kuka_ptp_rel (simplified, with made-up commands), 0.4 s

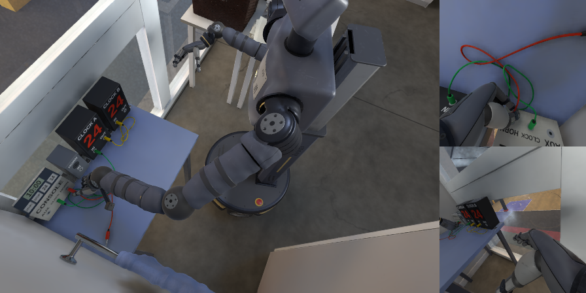R joints -16 19 23 106 79 -67 -1, 416 -270 91, 6 81 -58, 100 -7 0, 96, tips 15 -12 123, 21 106 124, 4 106 125, -13 107 122, -28 104 102. L joints 57 38 -79 56 55 -35 -112, 718 381 40, 85 38 -37, 16 47 87, 0, tips 17 -41 124, 17 -50 125, 7 -44 65, -10 -42 57, -21 -40 52. Torso joints 634. Base. Camera 232 559 1052, -2 -42 -91, -99 -14 9

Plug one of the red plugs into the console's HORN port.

R: PTP_REL {A1 0.00, A2 0.00, A3 0.01, A4 0.09, A5 0.02, A6 0.01, A7 0.04}
L: PTP_REL {A1 -0.38, A2 1.22, A3 0.01, A4 2.26, A5 -1.32, A6 -0.36, A7 1.67}
L: SET_thumb({thumb_x -1.6, thumb_y 16.6, thumb_z 5.2})
L: SET_index({index_x -3.0, index_y -18.7, index_z 6.8})
L: SET_middle({middle_x 0.0, middle_y -0.1, middle_z 5.2})
L: SET_ring({ring_x 0.1, ring_y 1.0, ring_z 4.1})
L: SET_little({little_x 0.1, little_y 0.6, little_z 3.6})
SET_base({forward 0.1, left 0.0, turn_left -0.04})
